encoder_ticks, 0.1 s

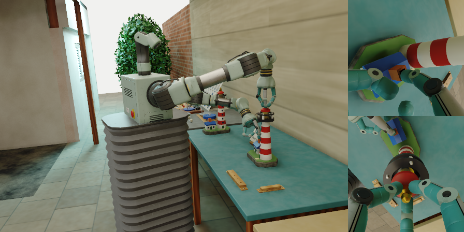R joints 111 30 -107 72 -106 109 -99, 588 -221 322, 0 1 -100, 24 -97 0, 12, tips 0 -14 147, 13 6 147, -12 9 147. L joints 73 -1 -83 34 -78 71 -96, 618 -130 120, -6 -75 -66, -5 -66 75, 9, tips 0 0 147, 16 -10 108, -16 -9 109. Torso joints 414. Base. Camera -413 -1356 643, 38 89 -23, 91 -41 -7
3313,2393,832,2872,841,3290,918,12,0,-14,147,13,6,147,-12,9,147,2876,2039,1108,2440,1165,2852,955,9,0,0,147,16,-10,108,-16,-9,109,414,0,0,2048

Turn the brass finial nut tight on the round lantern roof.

3301,2395,856,2870,816,3308,1288,0,0,-5,143,0,2,140,-1,0,140,2869,2031,1103,2424,1160,2852,948,16,0,-10,141,16,-10,108,-16,-9,109,414,0,0,2048
